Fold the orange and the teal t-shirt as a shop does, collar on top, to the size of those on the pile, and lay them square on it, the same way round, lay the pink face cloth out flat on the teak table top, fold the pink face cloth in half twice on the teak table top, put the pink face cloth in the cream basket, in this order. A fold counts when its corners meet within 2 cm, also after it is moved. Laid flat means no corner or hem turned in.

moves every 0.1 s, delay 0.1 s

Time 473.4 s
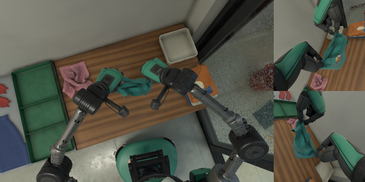C581 R515676290500600501425500566000t515537625i517551626m506545562r490543556l478541551e597662231 L484676284500600500457500410000t515465624i517451625m507455563r489457556l478458551e431673204

B517489470
B525484457
B530481448
L503501503 B533479443
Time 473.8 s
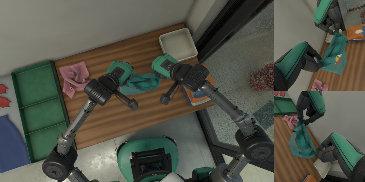C581 R527675296501600501430500572000t515537625i517551626m506545562r490543556l478541551e605662232 L495675292501600501451501413000t515465624i517451625m507455563r489457556l478458551e437673218

B532479443
B530480448
B524484457
B517488469
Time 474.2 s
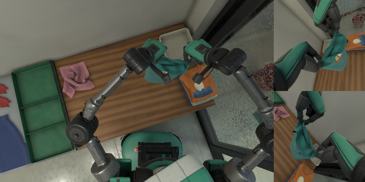C581 R557676310500600500442500582000t515537625i517551626m506545562r490543556l478541551e623662233 L525676311500600500438500422000t515465624i517451625m507455563r489457556l478458551e455673245

B509494483
hold
hold
hold
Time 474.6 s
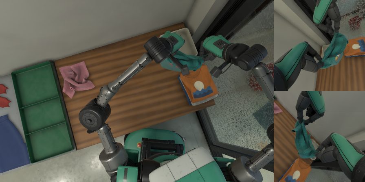C581 R569676313500600500447500585000t515537625i517551626m506545562r490543556l478541551e630662233 L537676316500600500433500426000t515465624i517451625m507455563r489457556l478458551e463673255

hold
hold
hold
hold
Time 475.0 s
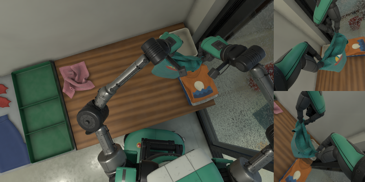C581 R568676313500600500447500585000t515537625i517551626m506545562r490543556l478541551e629662233 L536676315501600500433500426000t515465624i517451625m507455563r489457556l478458551e463673254

hold
hold
hold
hold
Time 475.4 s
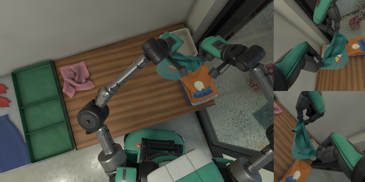C581 R567676313500600500447500585000t515537625i517551626m506545562r490543556l478541551e629662233 L536676315501600500433500426000t515465624i517451625m507455563r489457556l478458551e463673255

hold
hold
hold
hold
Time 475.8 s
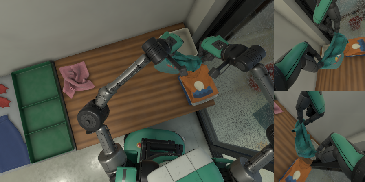C581 R568676313500600500447500585000t515537625i517551626m506545562r490543556l478541551e629662233 L536676315500600500433500426000t515465624i517451625m507455563r489457556l478458551e463673255

hold
hold
hold
hold
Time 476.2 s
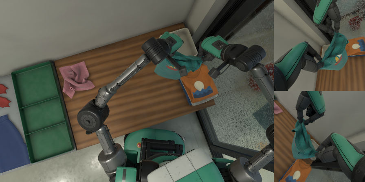C581 R568676313500600500447500585000t515537625i517551626m506545562r490543556l478541551e629662233 L536676315501600500433500426000t515465624i517451625m507455563r489457556l478458551e463673255

hold
hold
hold
hold
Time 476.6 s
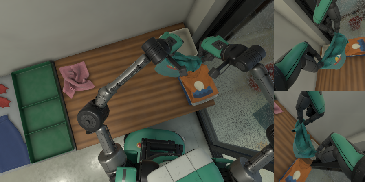C581 R568676313500600500447500585000t515537625i517551626m506545562r490543556l478541551e629662233 L536676315501600500433500426000t515465624i517451625m507455563r489457556l478458551e463673255

hold
hold
hold
hold
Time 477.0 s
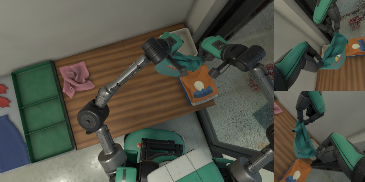C581 R568676313500600500447500585000t515537625i517551626m506545562r490543556l478541551e629662233 L536676315501600500433500426000t515465624i517451625m507455563r489457556l478458551e463673255

hold
hold
hold
hold
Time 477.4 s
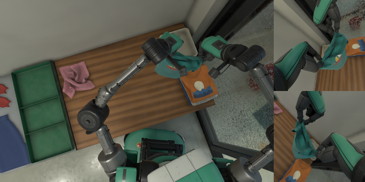C581 R568676313500600500447500585000t515537625i517551626m506545562r490543556l478541551e629662233 L536676315501600500433500426000t515465624i517451625m507455563r489457556l478458551e463673255

hold
hold
hold
hold
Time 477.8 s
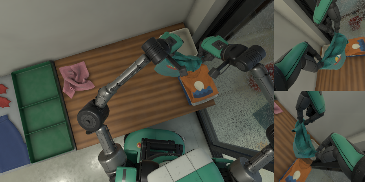C581 R568676313500600500447500585000t515537625i517551626m506545562r490543556l478541551e629662233 L536676315501600500433500426000t515465624i517451625m507455563r489457556l478458551e463673255

hold
hold
hold
hold
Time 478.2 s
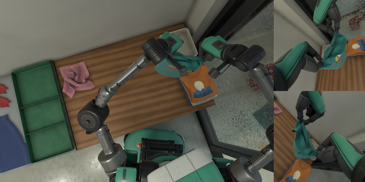C581 R568676313500600500447500585000t515537625i517551626m506545562r490543556l478541551e629662233 L536676315501600500433500426000t515465624i517451625m507455563r489457556l478458551e463673255

hold
hold
hold
hold
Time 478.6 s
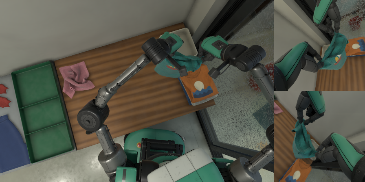C581 R568676313500600500447500585000t515537625i517551626m506545562r490543556l478541551e629662233 L536676315501600500433500426000t515465624i517451625m507455563r489457556l478458551e463673255

hold
hold
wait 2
R504500501500499500500 L504500500500499500500
R508500503501498500500 L507500501501498500500
